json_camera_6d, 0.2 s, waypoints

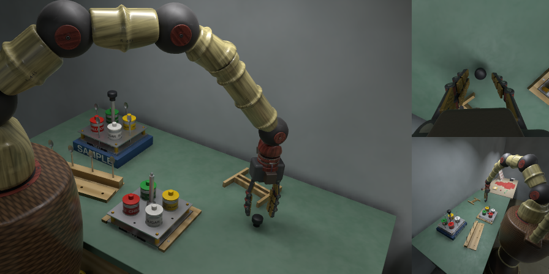R 167 223 1302, -7 86 50, -98 2 -19, 60. Base. Camera 896, 8 -86 -50
{"arm": {"position": [0.167, 0.223, 1.302], "rotation": [0.172, 0.502, -0.848, -0.982, 0.023, -0.186], "gripper": 0.060}, "base": [0.000, 0.000, 0.000]}

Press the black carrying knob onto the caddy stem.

{"arm": {"position": [0.166, 0.236, 1.311], "rotation": [0.172, 0.502, -0.847, -0.982, 0.023, -0.185], "gripper": 0.060}, "base": [0.000, 0.000, 0.000]}
